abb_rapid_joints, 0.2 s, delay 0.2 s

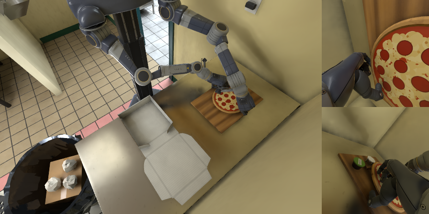R joints -29 59 -67 47 3 -35 59, 523 326 914, 31 28 -91, 67 61 42, 34, tips 15 13 110, 15 80 111, 6 44 74, -10 40 66, -21 39 59. L joints 28 75 -88 45 45 -63 -15, 684 352 918, -5 71 -70, -83 35 42, 33, tips 16 -14 110, 15 -80 110, 6 -43 74, -10 -40 66, -22 -39 59. Torso joints 621. Base. Camera 841 -257 1666, -46 21 -86, 50 86 -6
T_ROB_R: MoveAbsJ [-29.3,58.5,-66.9,46.6,2.7,-35.2,58.6], vmax, fine, tool0;
T_ROB_R: g_MoveTo 33.6;
T_ROB_R: Set_thumb [15.1,13.5,109.7];
T_ROB_R: Set_index [15.2,80.4,110.8];
T_ROB_R: Set_middle [6.0,43.8,74.1];
T_ROB_R: Set_ring [-9.7,40.1,65.8];
T_ROB_R: Set_little [-21.2,39.1,59.4];
T_ROB_L: MoveAbsJ [27.5,75.3,-88.2,44.8,45.4,-63.0,-15.4], vmax, fine, tool0;
T_ROB_L: g_MoveTo 33.1;
T_ROB_L: Set_thumb [15.5,-13.6,109.5];
T_ROB_L: Set_index [15.3,-79.8,110.4];
T_ROB_L: Set_middle [6.3,-43.5,74.3];
T_ROB_L: Set_ring [-9.8,-40.3,65.8];
T_ROB_L: Set_little [-21.5,-39.2,59.4];
Set_torso [621.0];
Set_base [0.0,0.0,0.0];

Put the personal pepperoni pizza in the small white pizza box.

T_ROB_R: MoveAbsJ [-29.5,58.7,-66.8,46.1,2.8,-34.8,58.5], vmax, fine, tool0;
T_ROB_R: g_MoveTo 34.0;
T_ROB_R: Set_thumb [15.4,13.5,109.1];
T_ROB_R: Set_middle [6.0,43.8,74.2];
T_ROB_R: Set_ring [-9.7,40.1,65.9];
T_ROB_R: Set_little [-21.1,39.2,59.8];
T_ROB_L: MoveAbsJ [28.1,75.2,-88.4,45.8,45.1,-63.3,-15.1], vmax, fine, tool0;
T_ROB_L: g_MoveTo 33.7;
T_ROB_L: Set_thumb [15.4,-13.4,109.6];
T_ROB_L: Set_index [15.7,-79.8,110.6];
T_ROB_L: Set_middle [6.3,-43.5,74.4];
T_ROB_L: Set_ring [-10.2,-40.1,66.6];
T_ROB_L: Set_little [-21.3,-39.2,59.5];
Set_base [0.0,0.1,0.0];
